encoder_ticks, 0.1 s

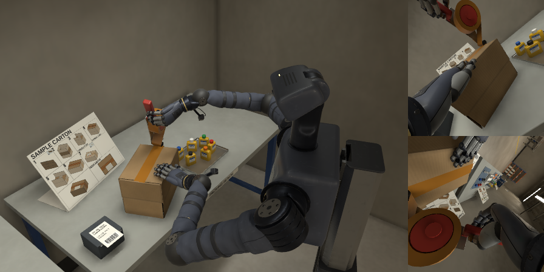R joints 61 64 -53 103 77 -32 -97, 667 -290 384, 98 -9 -17, 3 94 -33, 17, tips 14 25 124, 21 55 124, 4 57 125, -12 60 122, -29 62 110. L joints 54 4 -88 89 -6 -62 76, 537 -176 135, 41 -21 -89, -80 39 -46, 30, tips 56 -104 74, 27 -143 97, 4 -153 102, -17 -145 97, -40 -123 85. Torso joints 726. Base. Camera 44 827 1088, 28 -79 -54, -95 -32 -2
2741,2780,1447,3217,2929,1679,946,17,14,25,124,21,55,124,4,57,125,-12,60,122,-29,62,110,2667,2091,1051,3066,1974,1345,2917,30,56,-104,74,27,-143,97,4,-153,102,-17,-145,97,-40,-123,85,726,0,0,2048

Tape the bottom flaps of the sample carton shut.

2755,2763,1434,3224,2889,1647,950,2,30,69,103,20,50,122,5,49,121,-12,51,119,-35,57,109,2672,2087,1049,3052,2010,1351,2900,15,56,-104,74,27,-137,104,6,-147,109,-17,-141,101,-40,-123,85,725,0,0,2048
